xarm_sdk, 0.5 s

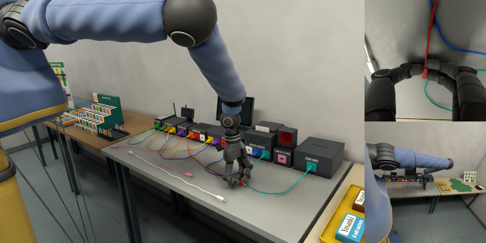R 450 -764 8, -3 -12 -99, 98 -21 -1, 4, tips 0 -15 158, 15 10 158, -15 13 160. Base. Camera -368 -1119 570, 77 56 -31, 57 -82 -9
arm.set_servo_cartesian([450.4, -764.2, 8.0, -179.7, 6.9, 78.0])
arm.set_gripper_position(21)
arm.move_thumb(0.0, -14.5, 157.8)
arm.move_index(15.2, 10.1, 158.2)
arm.move_middle(-15.2, 13.4, 159.6)
base.move(0.0, 0.0, 0.0)

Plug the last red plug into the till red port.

arm.set_servo_cartesian([478.9, -718.4, 59.1, -179.8, 6.7, 92.1])
arm.set_gripper_position(0)
arm.move_thumb(0.0, 0.3, 149.0)
arm.move_index(15.2, -0.4, 153.7)
arm.move_middle(-15.2, -0.1, 153.2)
